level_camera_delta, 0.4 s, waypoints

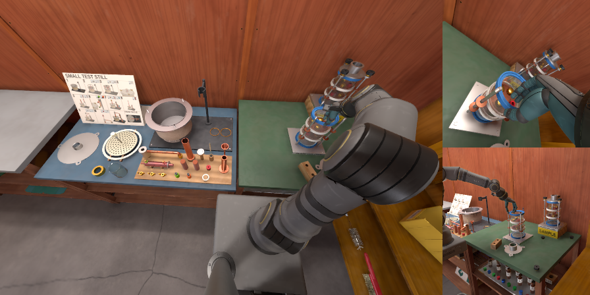R 434 452 423, 0 100 0, 42 0 91, 24, tips 13 21 104, 17 58 106, 4 57 105. Base. Camera 667, 0 84 54, 100 0 0

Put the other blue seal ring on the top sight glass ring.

R500470500500500500501t500500500i501501501m500500500 B500500500
